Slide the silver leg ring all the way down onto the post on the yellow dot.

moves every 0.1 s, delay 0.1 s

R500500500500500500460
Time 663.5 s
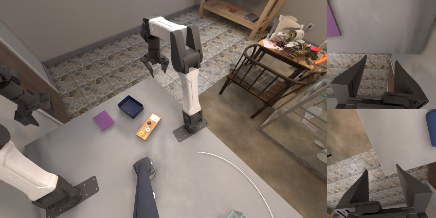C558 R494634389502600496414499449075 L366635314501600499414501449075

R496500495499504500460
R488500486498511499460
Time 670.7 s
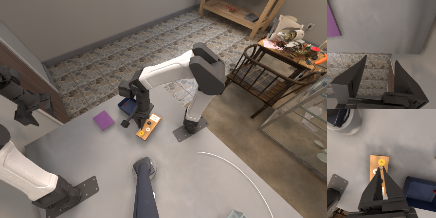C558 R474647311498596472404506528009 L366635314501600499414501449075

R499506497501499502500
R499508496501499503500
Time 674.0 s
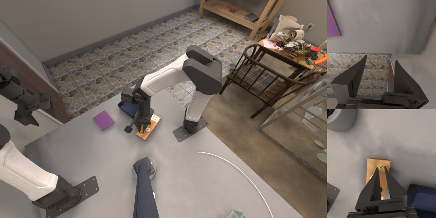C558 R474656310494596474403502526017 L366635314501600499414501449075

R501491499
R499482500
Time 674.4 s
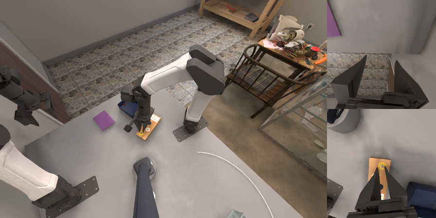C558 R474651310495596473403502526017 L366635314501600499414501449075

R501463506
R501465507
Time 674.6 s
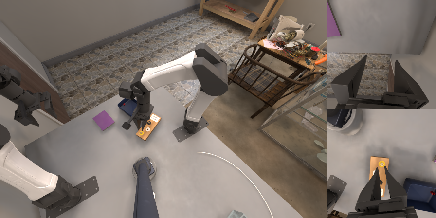C558 R474644311495596474403502526017 L366635314501600499414501449075

R501472505
R501483503
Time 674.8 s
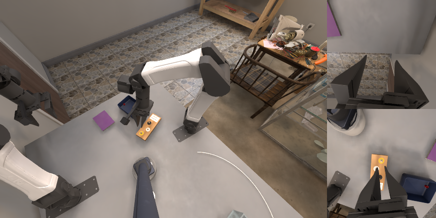C558 R474638312495596473403502526017 L366635314501600499414501449075

hold
hold
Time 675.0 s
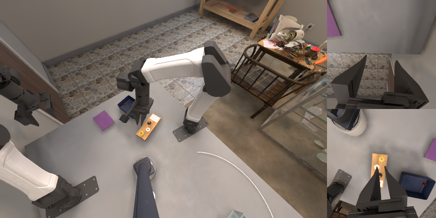C558 R474637312495596473403502526017 L366635314501600499414501449075

hold
hold
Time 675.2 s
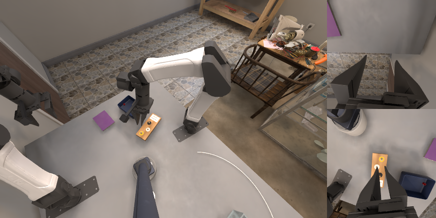C558 R474637312495596473403502526017 L366635314501600499414501449075

hold
hold
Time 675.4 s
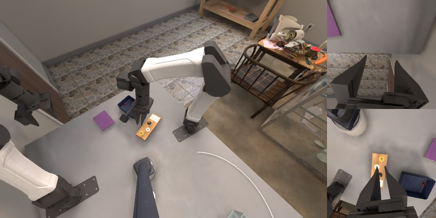C558 R474637312495596473403502526017 L366635314501600499414501449075

hold
hold
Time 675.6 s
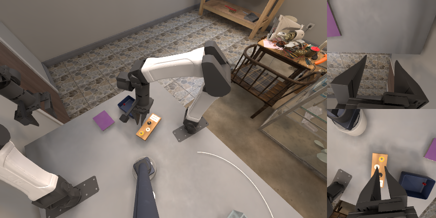C558 R474637312495596473403502526017 L366635314501600499414501449075

hold
hold
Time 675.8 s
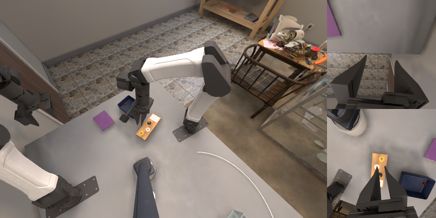C558 R474637312495596473403502526017 L366635314501600499414501449075

done
